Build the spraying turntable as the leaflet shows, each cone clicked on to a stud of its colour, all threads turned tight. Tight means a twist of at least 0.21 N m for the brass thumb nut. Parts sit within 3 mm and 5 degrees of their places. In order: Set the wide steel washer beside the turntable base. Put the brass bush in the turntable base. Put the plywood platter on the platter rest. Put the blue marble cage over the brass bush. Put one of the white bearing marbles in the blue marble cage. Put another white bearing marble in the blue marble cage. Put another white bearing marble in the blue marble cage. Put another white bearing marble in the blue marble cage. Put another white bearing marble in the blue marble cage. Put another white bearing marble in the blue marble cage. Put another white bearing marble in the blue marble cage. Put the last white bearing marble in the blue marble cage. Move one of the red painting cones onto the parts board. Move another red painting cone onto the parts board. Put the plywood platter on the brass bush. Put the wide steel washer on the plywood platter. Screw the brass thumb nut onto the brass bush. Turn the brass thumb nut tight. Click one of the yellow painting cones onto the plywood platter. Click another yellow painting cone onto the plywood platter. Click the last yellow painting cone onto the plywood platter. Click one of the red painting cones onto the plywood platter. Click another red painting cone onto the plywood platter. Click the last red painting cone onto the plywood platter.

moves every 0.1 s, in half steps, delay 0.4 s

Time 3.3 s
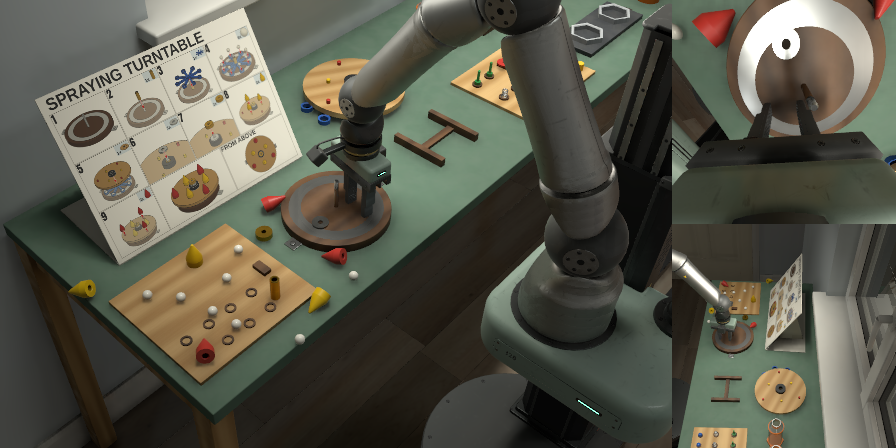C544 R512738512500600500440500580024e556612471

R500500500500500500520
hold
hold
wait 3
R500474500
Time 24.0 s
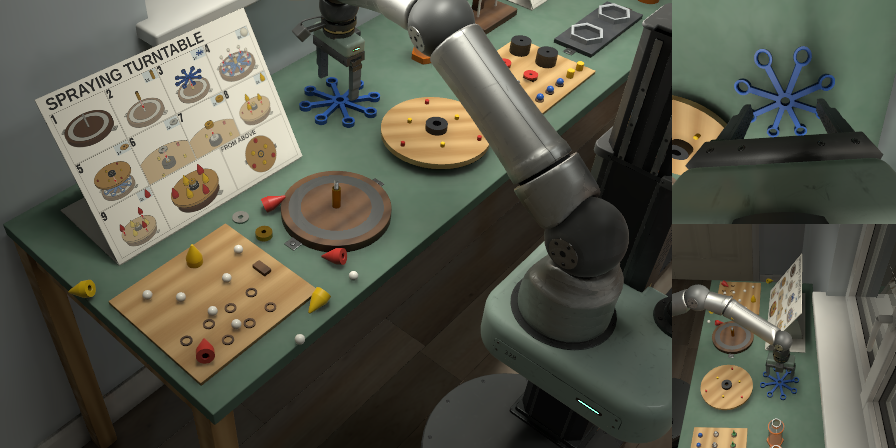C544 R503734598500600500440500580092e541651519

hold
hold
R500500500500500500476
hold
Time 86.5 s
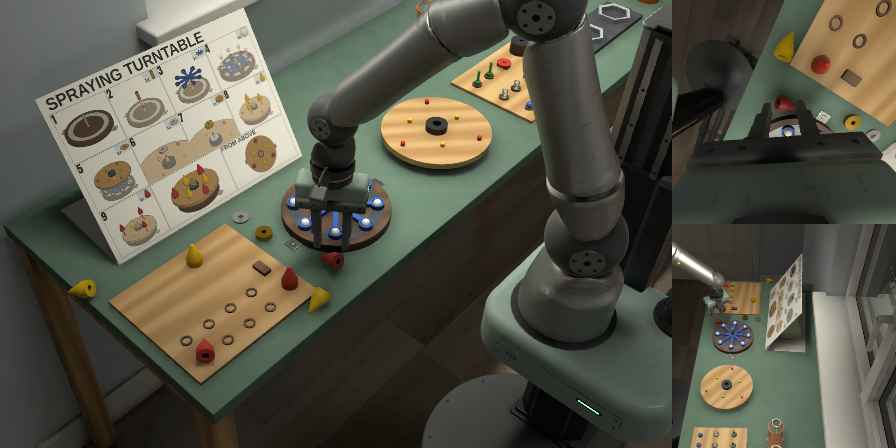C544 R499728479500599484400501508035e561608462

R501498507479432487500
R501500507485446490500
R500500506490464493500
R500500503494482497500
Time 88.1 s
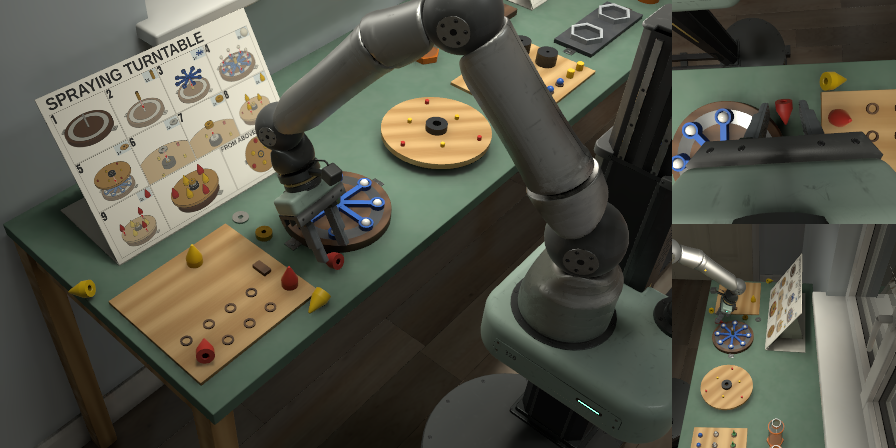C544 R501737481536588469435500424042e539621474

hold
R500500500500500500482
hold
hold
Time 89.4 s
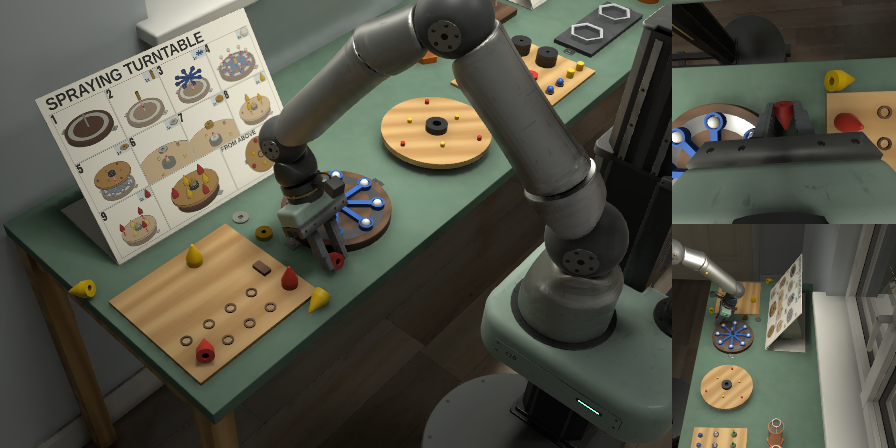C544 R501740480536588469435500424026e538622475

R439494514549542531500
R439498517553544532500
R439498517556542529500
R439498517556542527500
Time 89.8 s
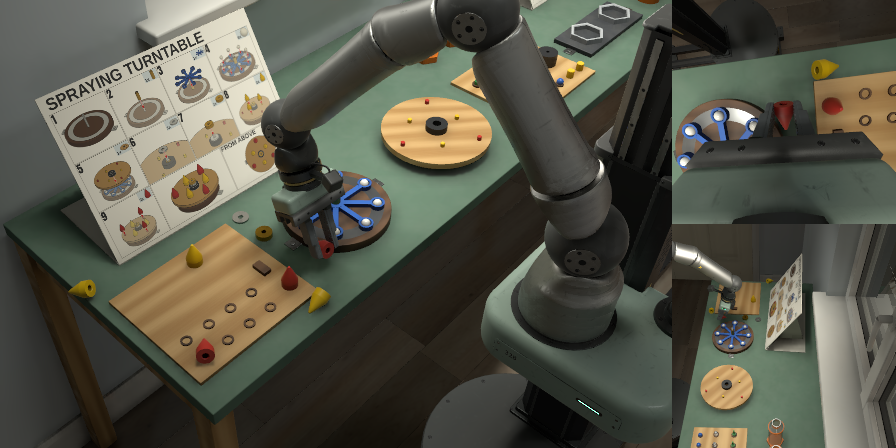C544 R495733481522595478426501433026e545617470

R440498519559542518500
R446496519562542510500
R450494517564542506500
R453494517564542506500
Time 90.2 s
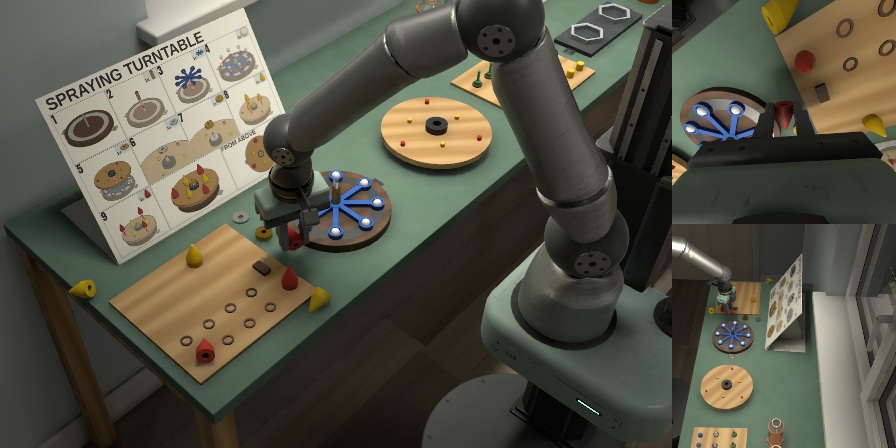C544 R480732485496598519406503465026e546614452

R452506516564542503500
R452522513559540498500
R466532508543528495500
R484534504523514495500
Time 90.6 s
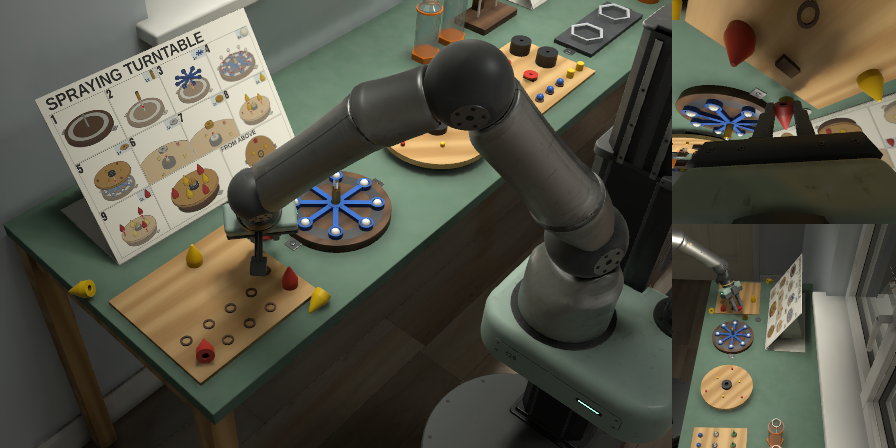C544 R469731489502579561400503498026e531629428

R497520503510506499500
R500508500503502500516
hold
hold
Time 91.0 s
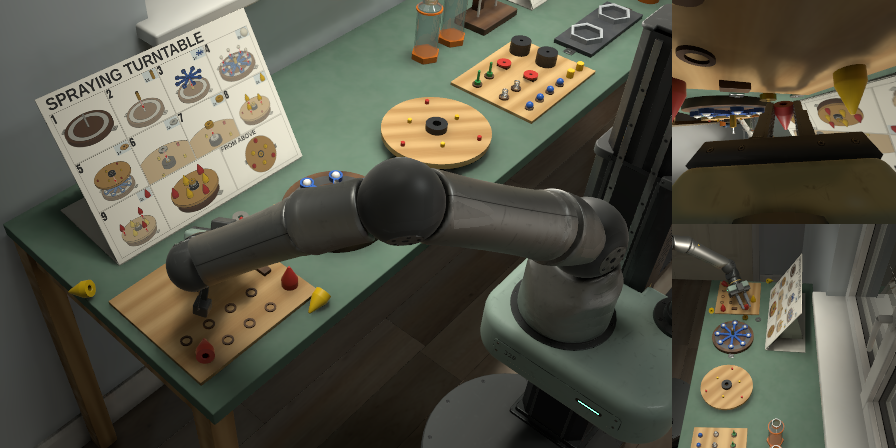C544 R460736491520552583403500524026e516654417

hold
hold
hold
R500466500
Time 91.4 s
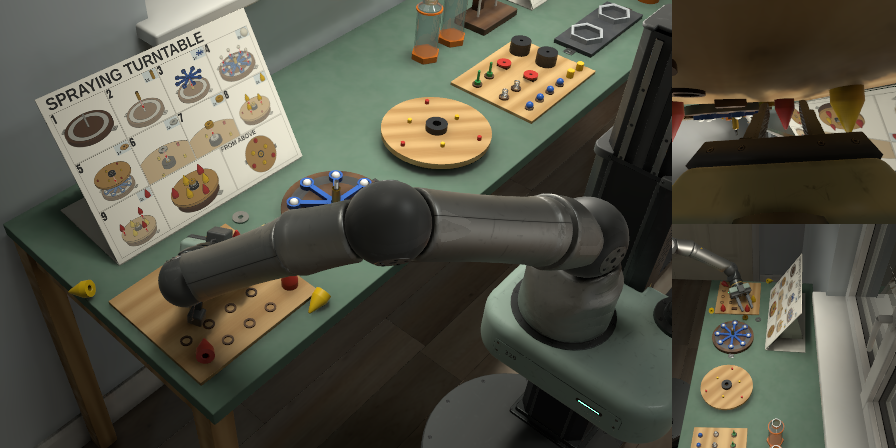C544 R460738491522550584403500525042e516655416

R504432504499500501520
R522412520493502501500
R544410538486502503500
R568432557479504507500
R583462567474504508500
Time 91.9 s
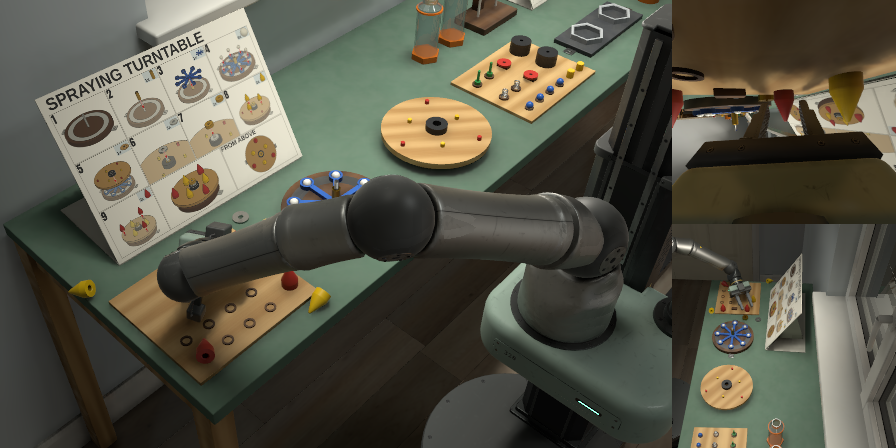C544 R460730491522551583403500525042e518650417

R590486574472506508500
R593500574470506509500
R592506575470506509500
R593504574470506509500
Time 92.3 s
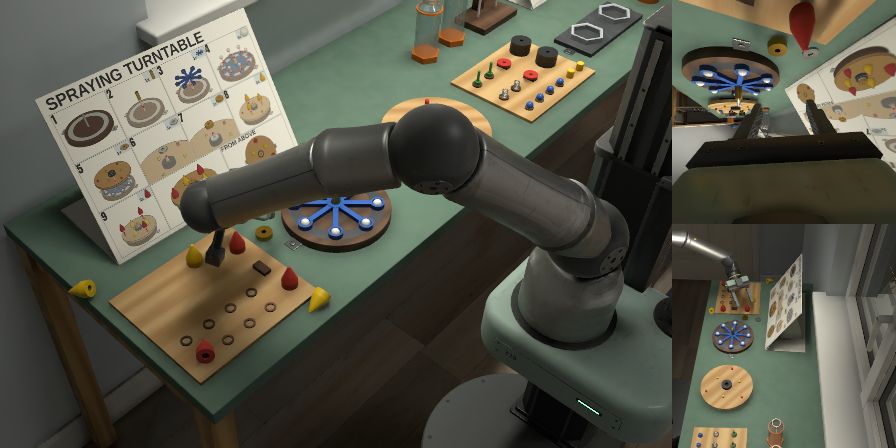C544 R474716503521563574404500528062e531629428

R592504573471504511500
R592504573471504511500
R592504573472506508500
R593504574470506509500
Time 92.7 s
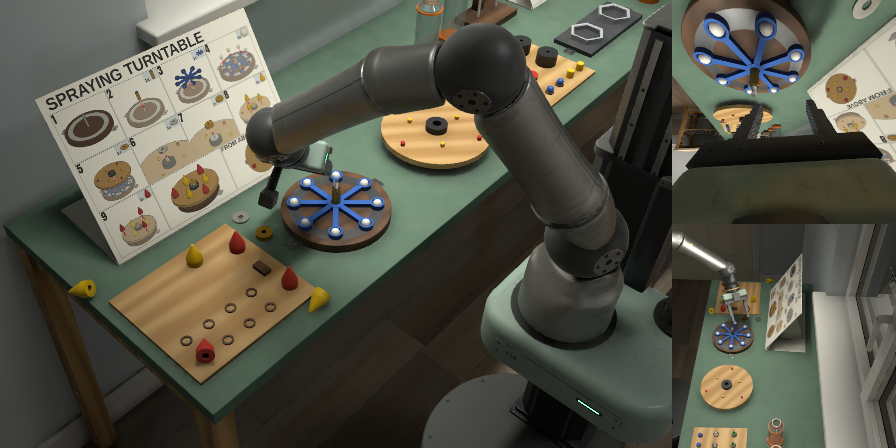C544 R495716520519580557405500532062e544616445

R592502573471504511500
R590502574473504512500
R589502573473506512500
R592502573471506511500
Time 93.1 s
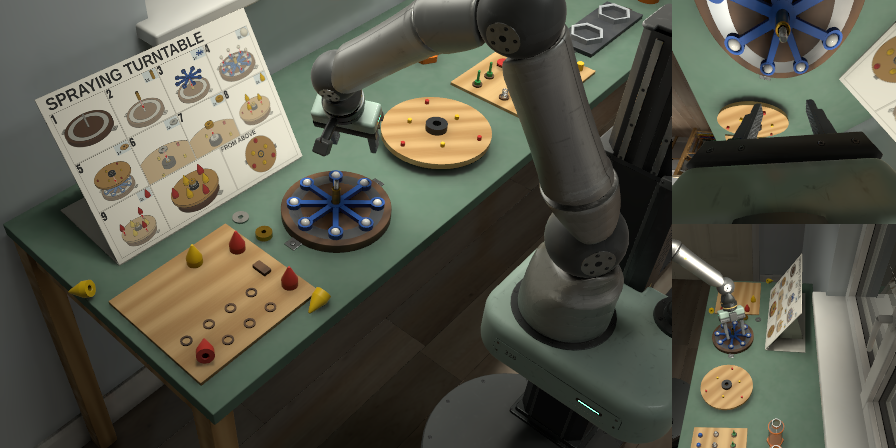C544 R513717534515591540406500535062e554611457

R589500573471504511500
R583500567474504511500
R564500549481502510500
R542502532489502505500
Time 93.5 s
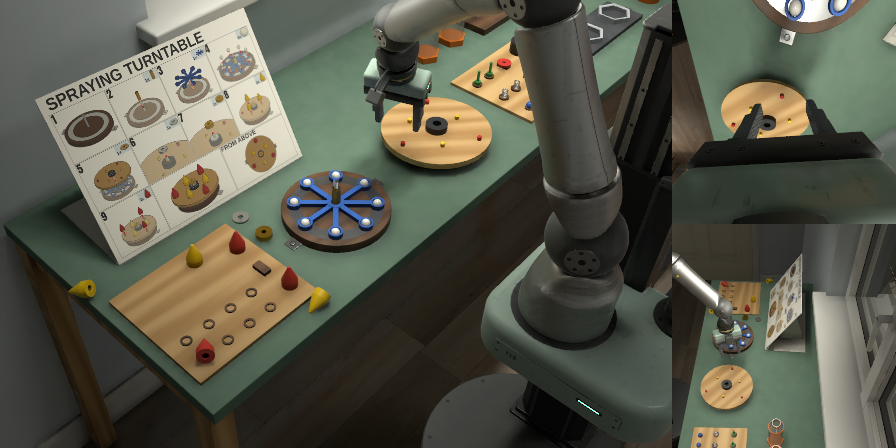C544 R533718550507598519408500539062e562609471

R521502516
R506500506
R500500500500500500500
hold
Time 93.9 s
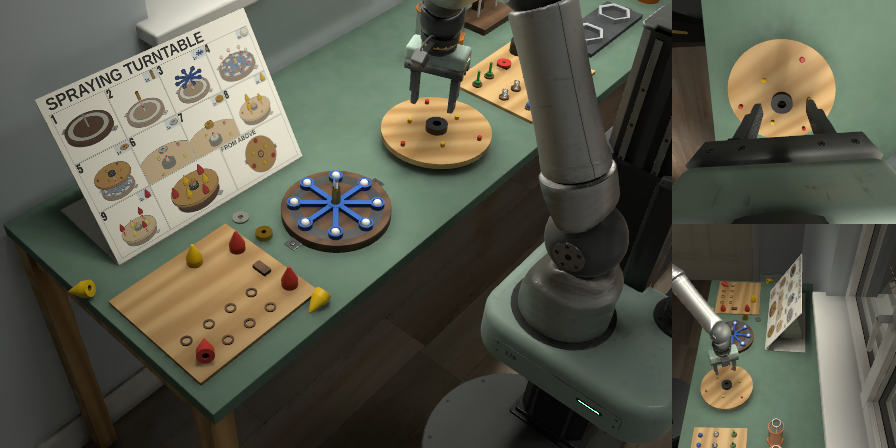C544 R549718563500600501409499541062e564612485

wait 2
R504526507
R507550513
R505562514499500499500e472526535
R504560510
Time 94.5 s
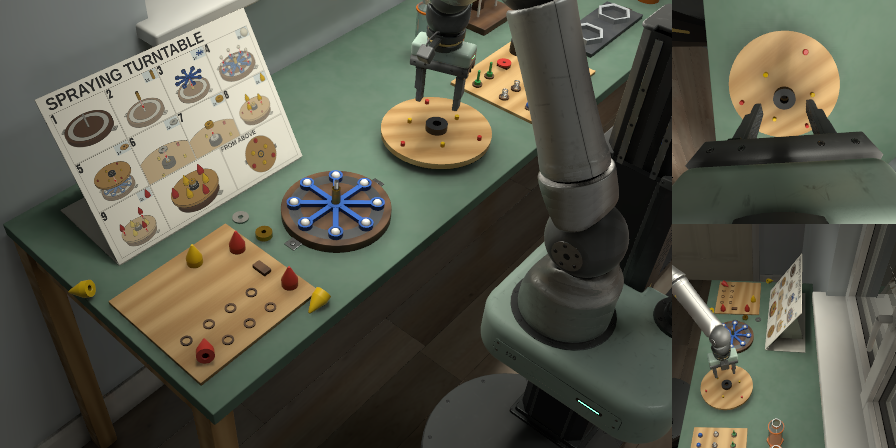C544 R550718565500600500409500542062e564613487

R501548504
R503530500
R500514500
hold
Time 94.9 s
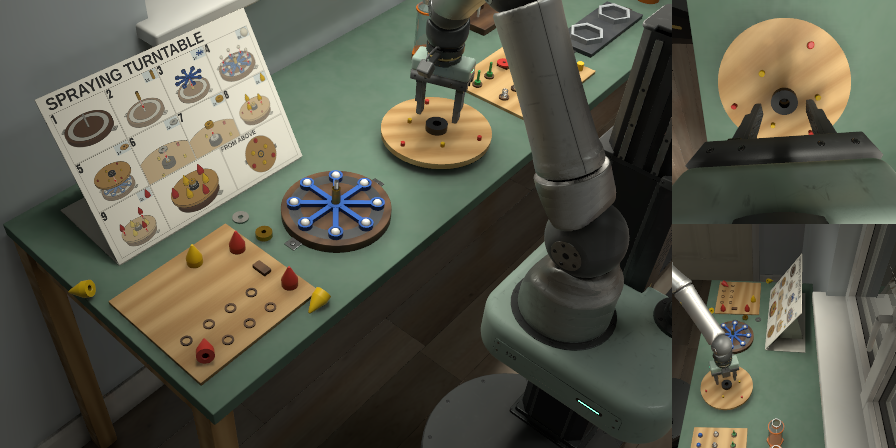C544 R551730567500600499409501542062e559619495

hold
R500500500500500500460
R500500500500500500460
R500500500500500500460
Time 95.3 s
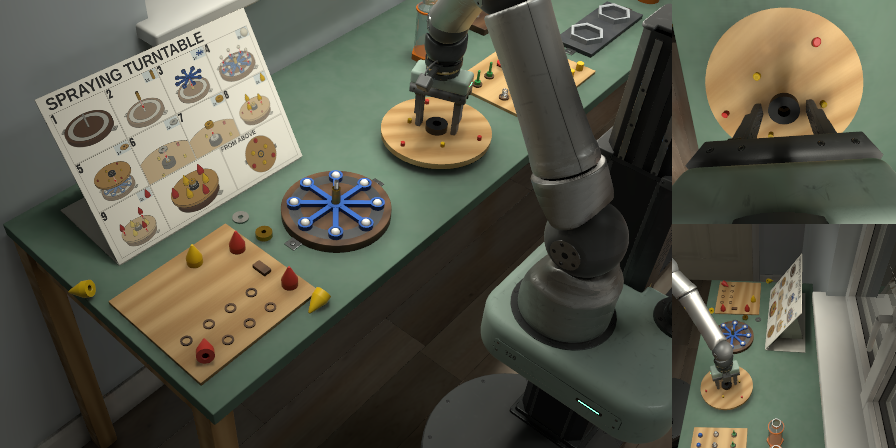C544 R552735567500600500409500542062e558620497

R500500500500500500490
R500500500500500500490
R500500500500500500490
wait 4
R492472491500496500500
R481442480500492500500
R467420465501488501500
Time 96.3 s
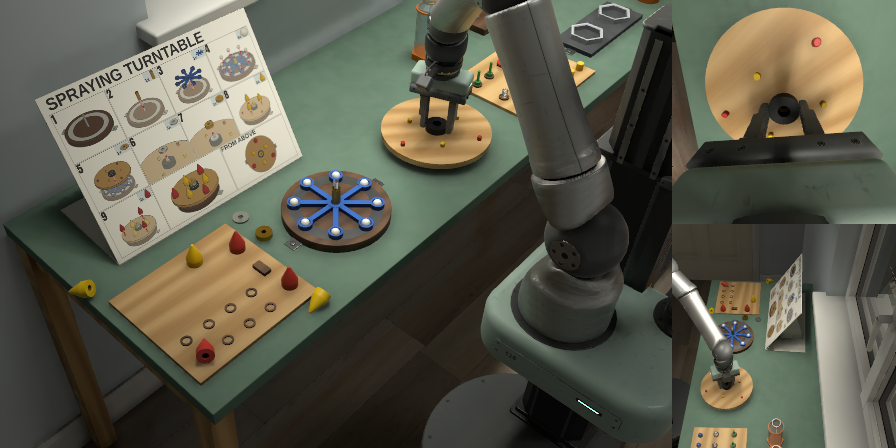C544 R552735567500600500409500542042e558620497

R454412452500484500500
R441422435500478500500
R431446425500472500490
R425470419500470500490
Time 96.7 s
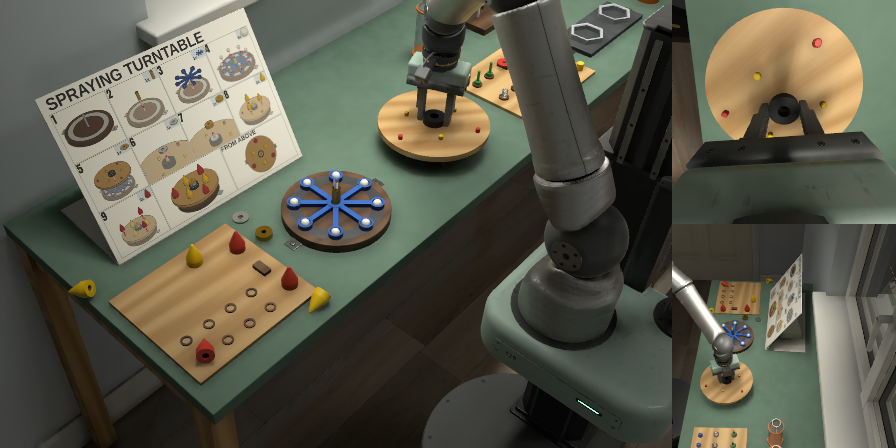C544 R548724563500600500407500536042e561615489

R421486418500468500490
R418496415497468500500
R418498415499468501500
R420500413500468500500
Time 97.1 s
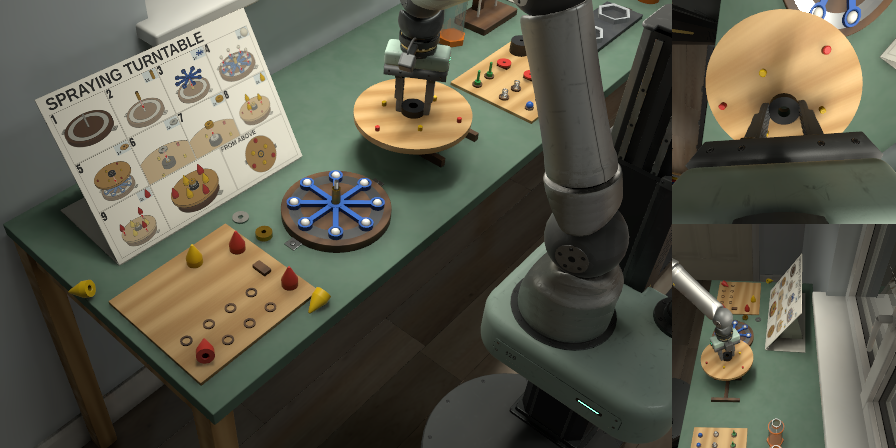C544 R535712549500600500402500520040e566610478

R421500415500468500500
R427508421499472501500
R439518434499476501500
R461528460500486500500
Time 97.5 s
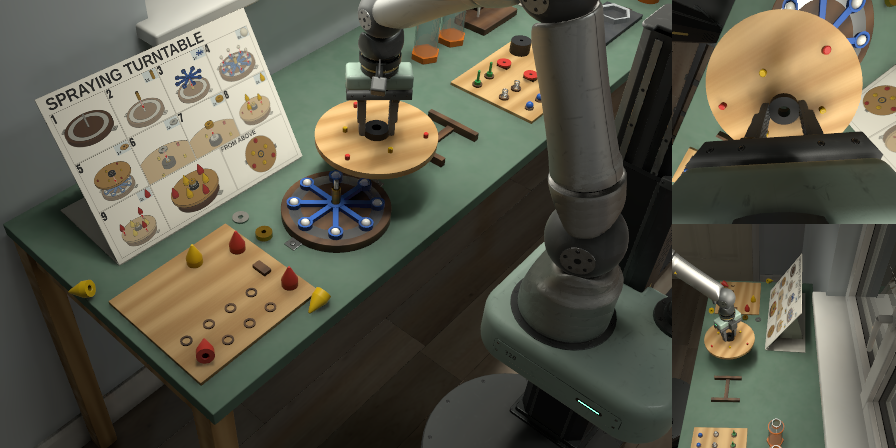C544 R515711528500600500400500492040e567607469

R485530484500494500500
R497518497
R500504500
hold
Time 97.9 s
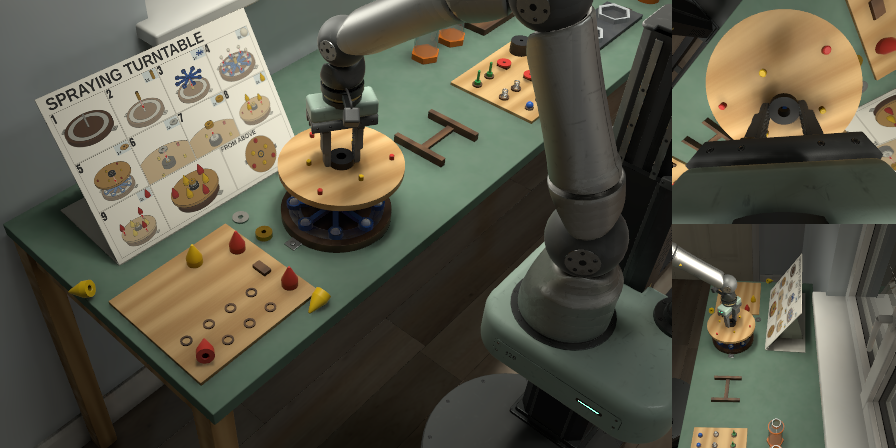C544 R502715514500600500403500475040e562608466

hold
R501516501
R501534501
R501534501
R500520500
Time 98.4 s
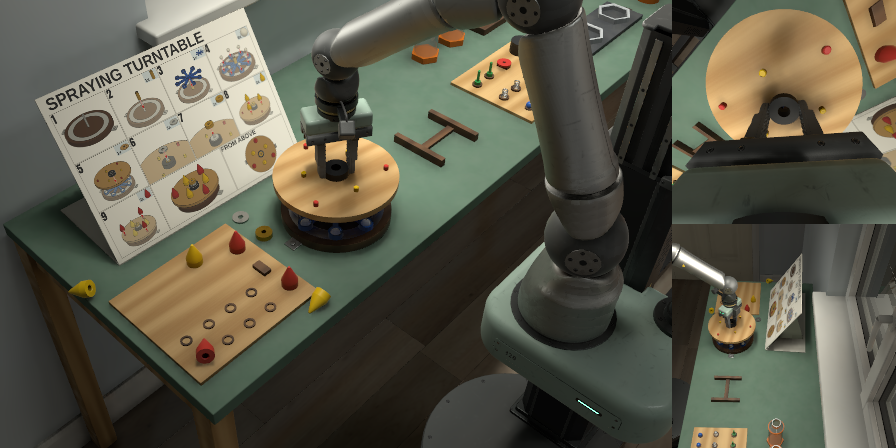C544 R501718513500600500403500474040e561609467

R500510500
hold
hold
hold
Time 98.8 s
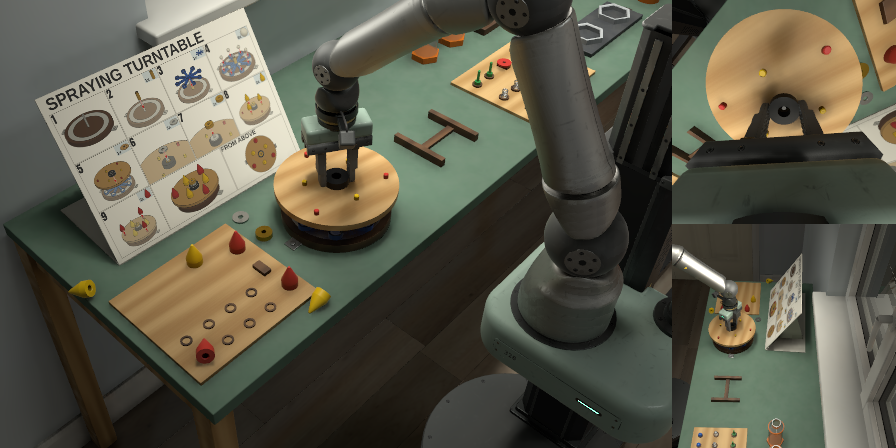C544 R502724513500600500403500474040e558610468

R500512500
R500526500
R500526500
R501516499
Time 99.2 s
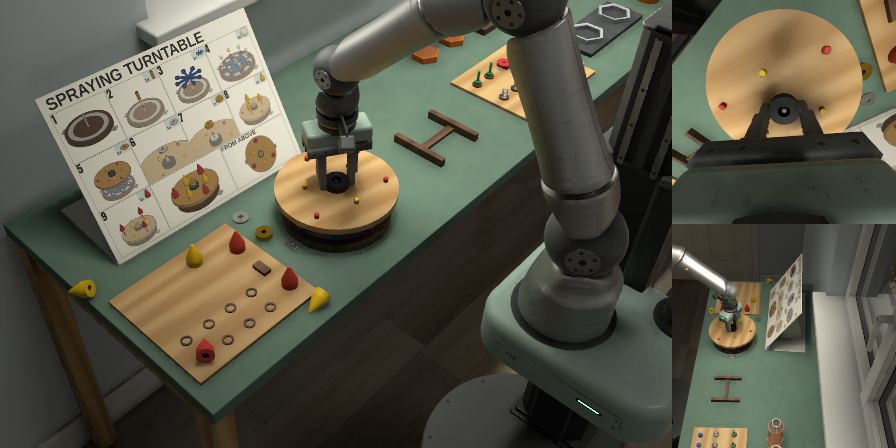C544 R502725513500600500403500474040e557611469

R500506500
R500502500500500500512
hold
hold
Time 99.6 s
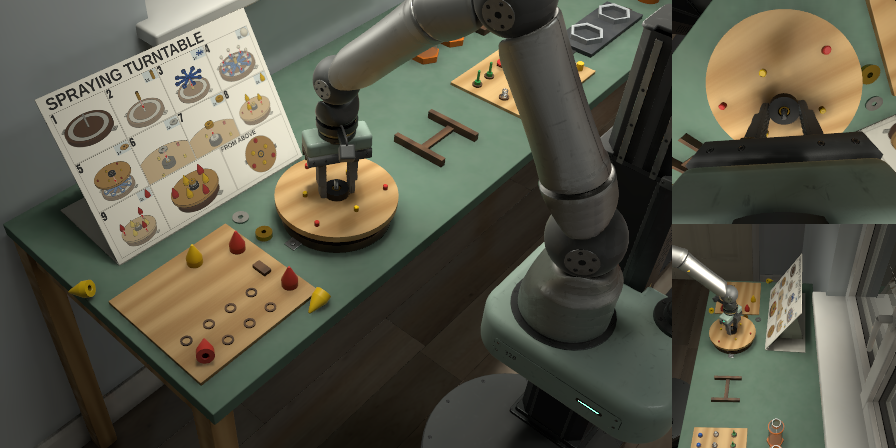C544 R502730513500600500403500474040e555612470

hold
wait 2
R500470500
R493442498500502500492
R465434495500508500500
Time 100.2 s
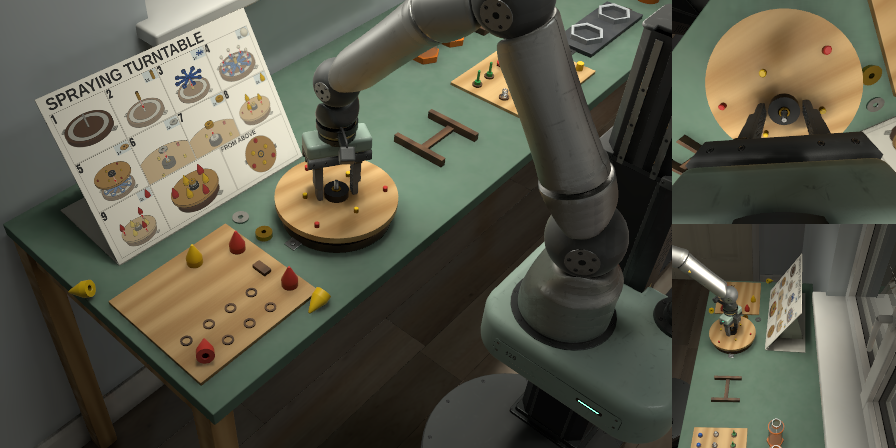C544 R502731513500600500403500474052e554612470

R431446491500516500500
R405468488500522500500
R393492486500524500500
R391516485500524500500
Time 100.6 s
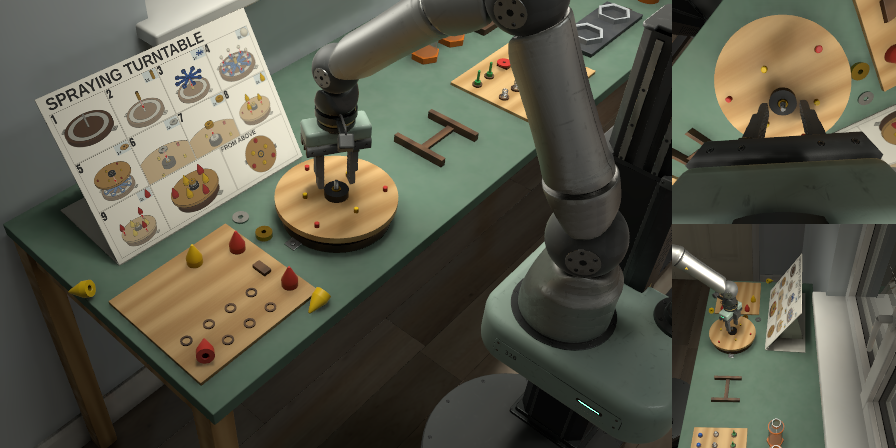C544 R500722513500600500403500476044e557610468

R397534485500524500500
R411554488500522500500e418554498
R431568491500516500500e429554499
R453558495500510503500
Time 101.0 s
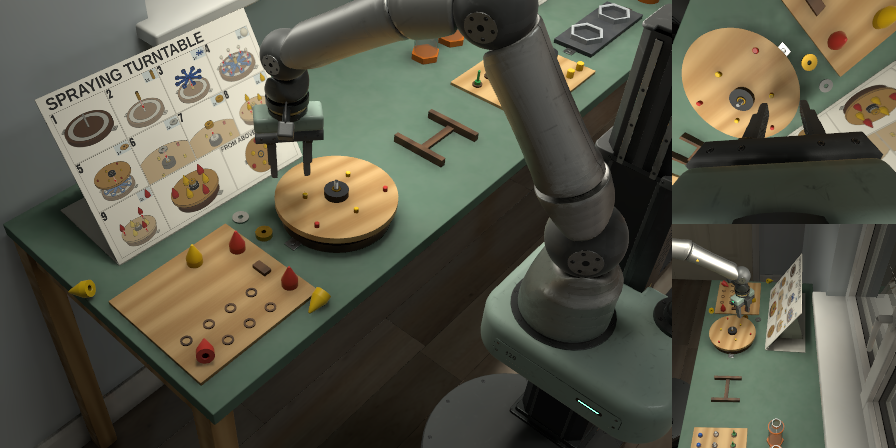C544 R476718510500600500400500494044e544617468

R473538498500506503500
R487516498
R496504498500502500500
hold
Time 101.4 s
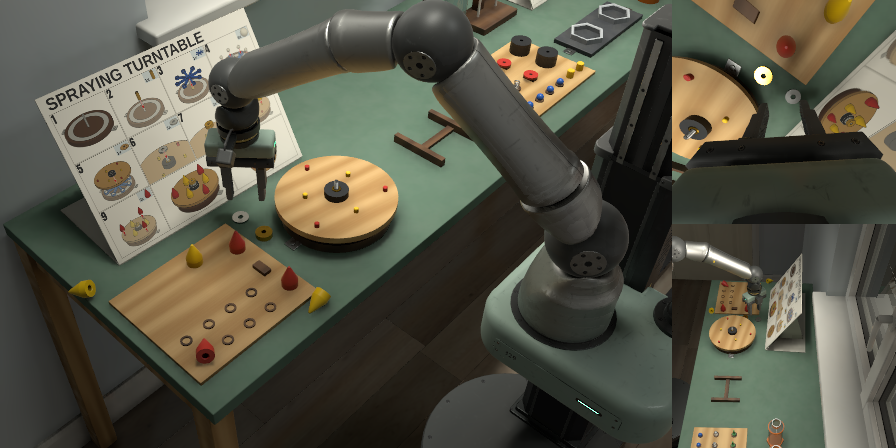C544 R461729508501600500400501506044e531626468

hold
hold
R501526513
R501548521
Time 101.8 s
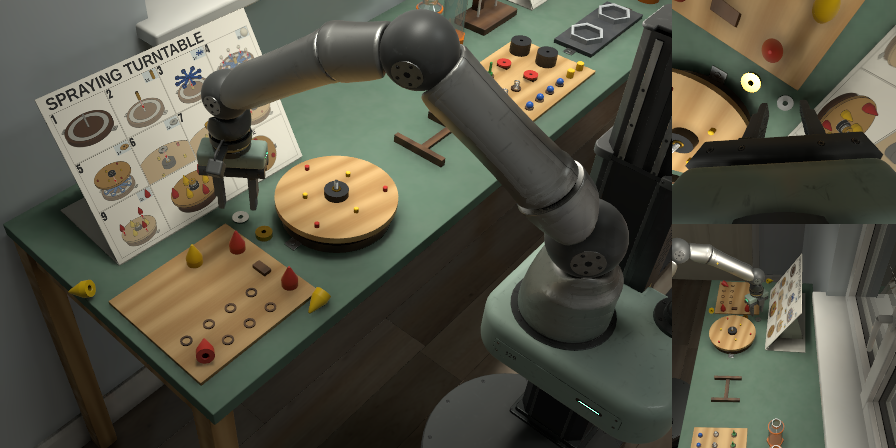C544 R459732507500600500400500509044e527630468

R501548516
R500532503
R500518500
R500506500
hold
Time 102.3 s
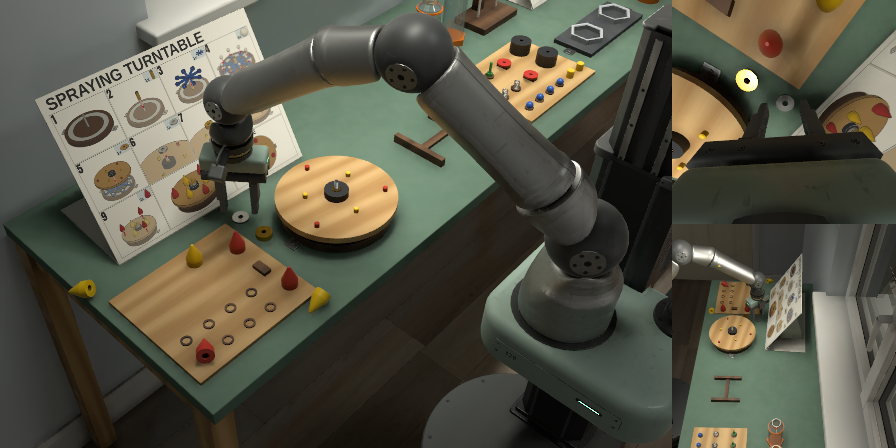C544 R459738510500600500400501509044e525632470

R500500500501500501480
hold
hold
hold
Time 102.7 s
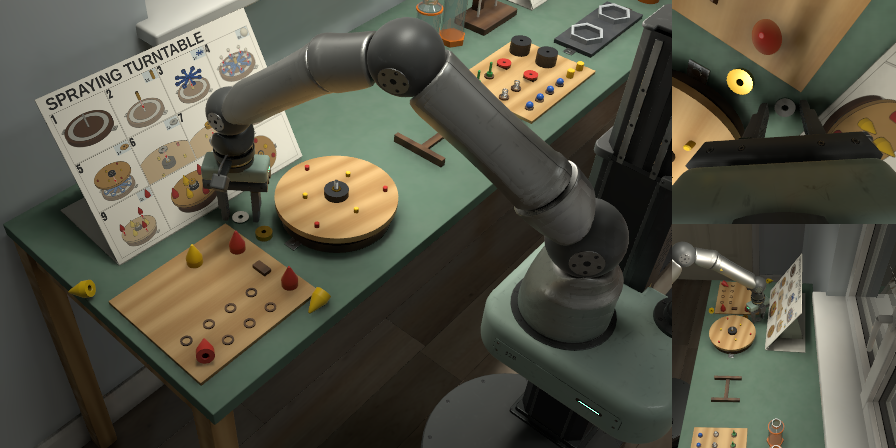C544 R459742510500600500400500509044e523634471

hold
hold
R508470500
R520438500500504500500
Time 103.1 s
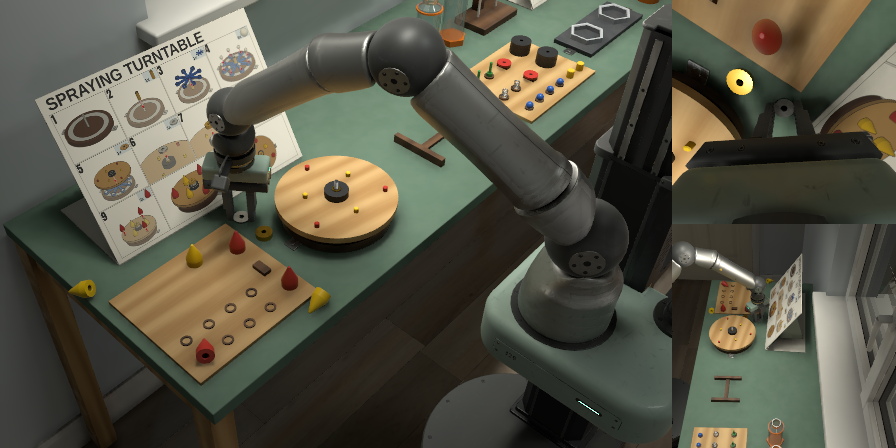C544 R459742510500600500400500509027e523634471

R535412502500508500500
R551404504499512499500
R572408506499514499500
R586426506500518500500
R600458509500522500500
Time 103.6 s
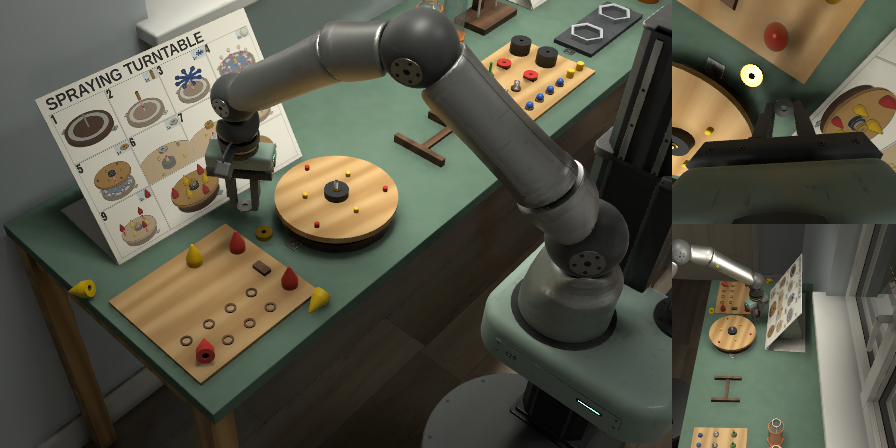C544 R462733510500600500401500511027e527630470

R610488508499524499500
R607508508500522497500
R595520506501520499500
R556530504500512500500
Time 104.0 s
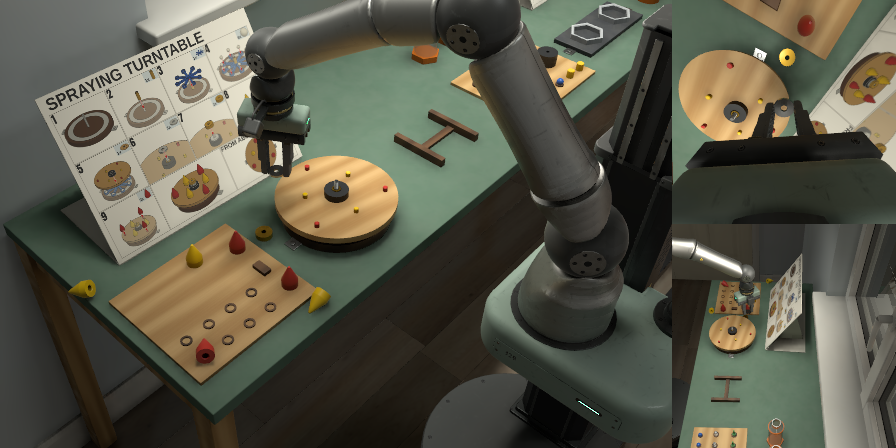C544 R479715512499600500403499523027e543617466

R524532502499504499500
R504522502
hold
R500500500
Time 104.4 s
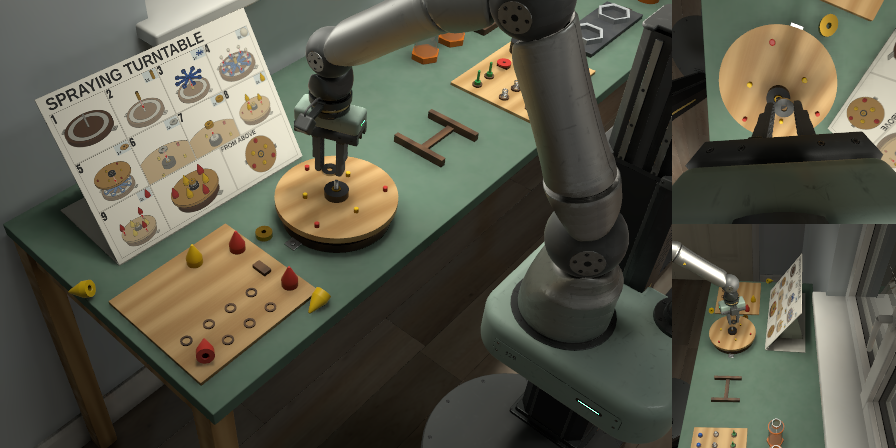C544 R501718513499600500408499539027e558610465

hold
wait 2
R499510499
R499520499
R500516500
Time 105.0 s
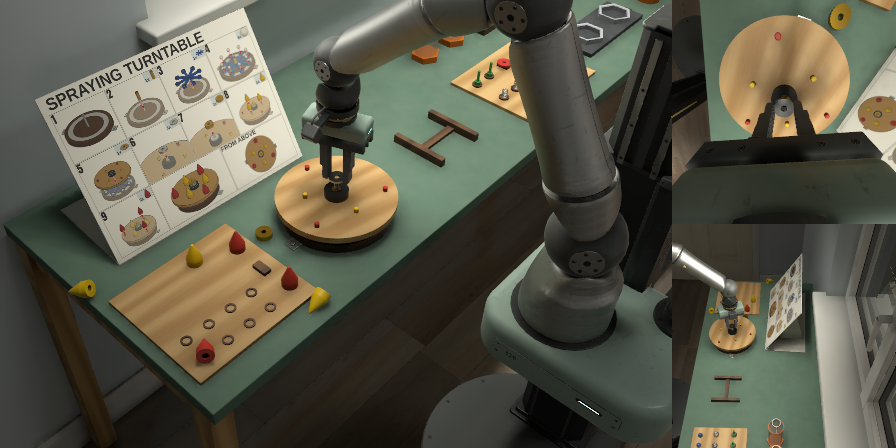C544 R502721514500600500408500539027e557610465

R500504500500502500497
hold
hold
hold
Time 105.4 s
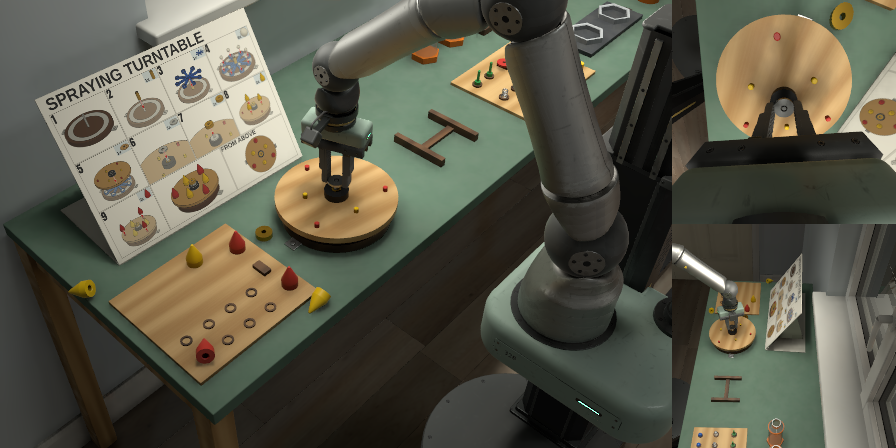C544 R502724513500600500408500539027e556611466

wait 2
R500506500
R500514500
R500516500
R500512500
R500506500
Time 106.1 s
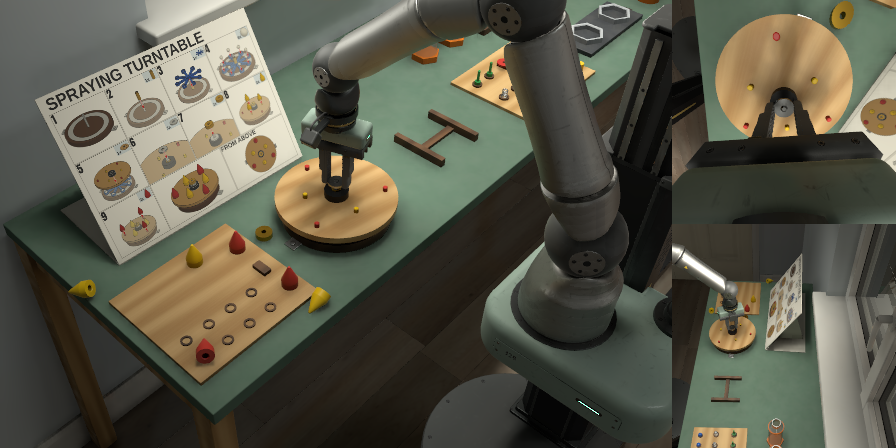C544 R502724514500600500408500540027e556611466

R500502500500500500511
hold
hold
hold
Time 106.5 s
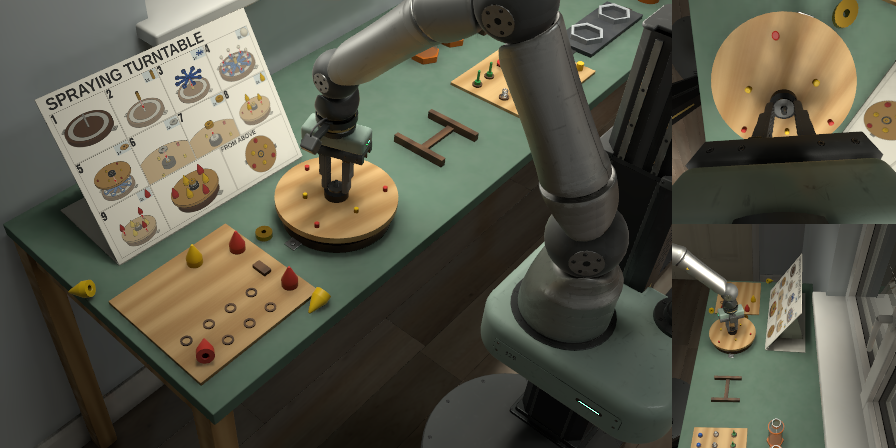C544 R502727514500600500408500540027e554612466

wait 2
R494470497500502500508
R483442491500506500500
R451448475500522500500
R417470460500536500500e464512474
R399492450500542500500
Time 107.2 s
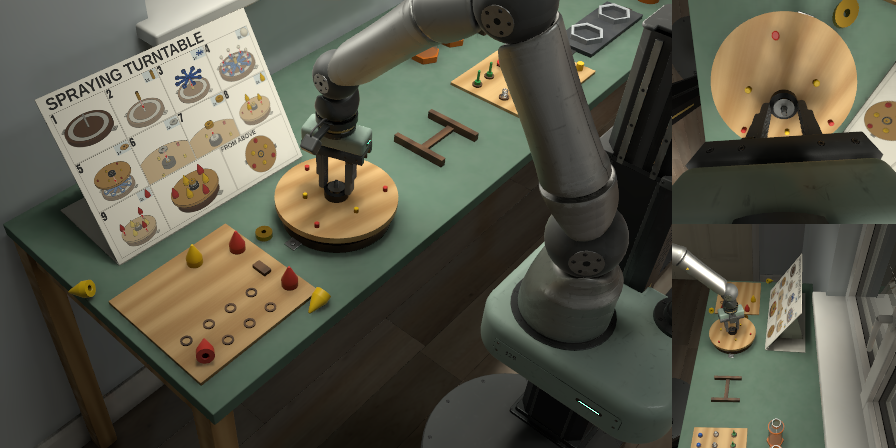C544 R502726513500600500408500540038e555611466

R398510448500544500500
R410540456500540500500
R427562465500532500500
R450558476500522500500
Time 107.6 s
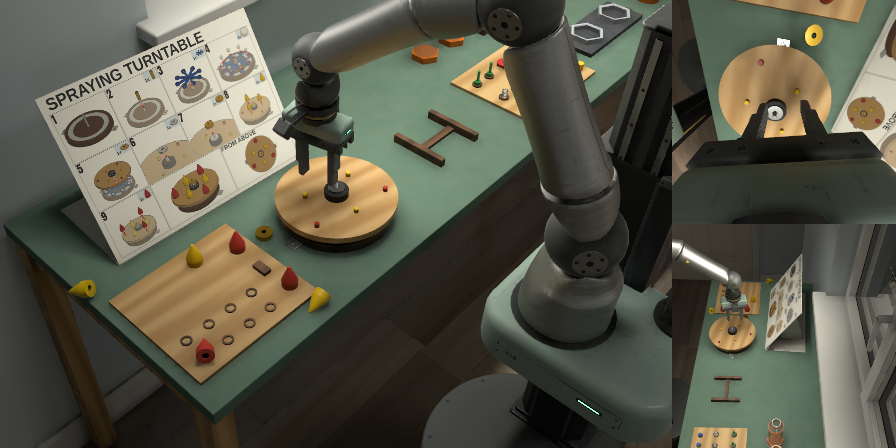C544 R491717508500600500416500554046e553611462

R471540487500514503500
R489518494500506503500
hold
R500500500
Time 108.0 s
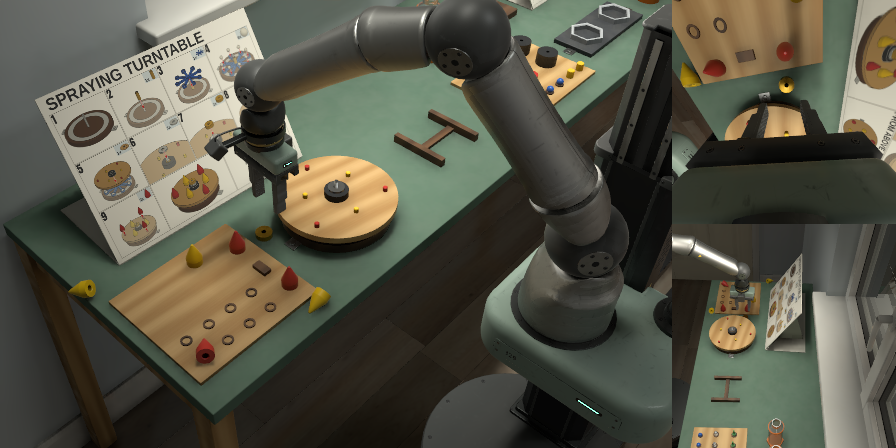C544 R471725498501600500435500576046e537620458

hold
hold
hold
R510528507
R518554513
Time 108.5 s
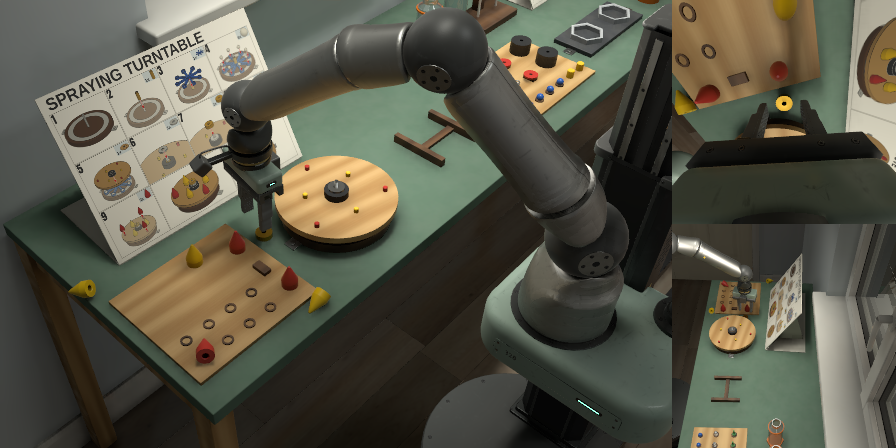C544 R467730497500600500440500580046e533623457

R514554509
R504540502
R500522500
R500508500
hold
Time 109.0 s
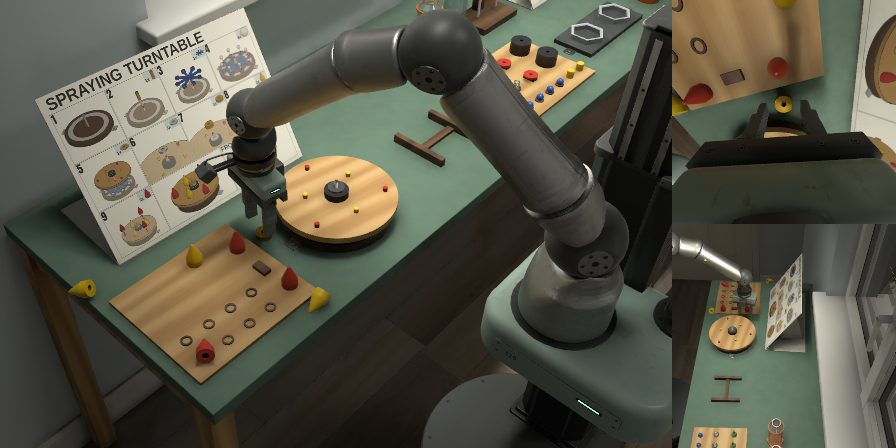C544 R469736498500600500440500580046e531625458

R500500500500500500479
hold
hold
hold
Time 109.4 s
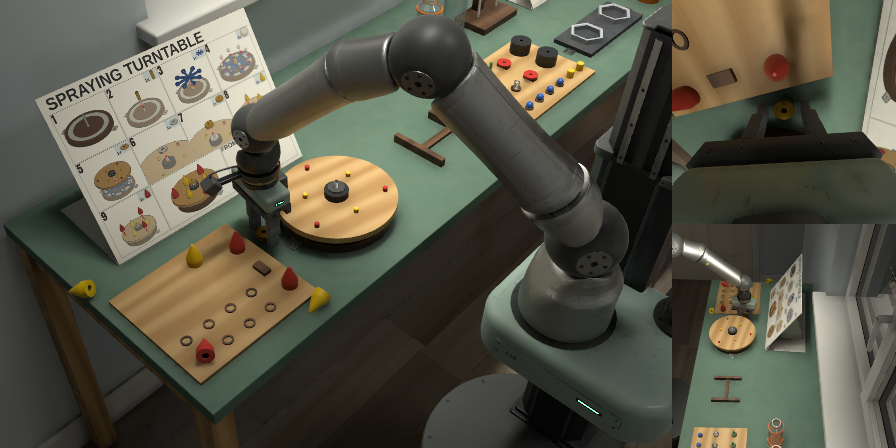C544 R470742498500600500440500580046e529626459

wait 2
R501468501
R506434503500494500500
R524410510500470500500
R541402519501446499500
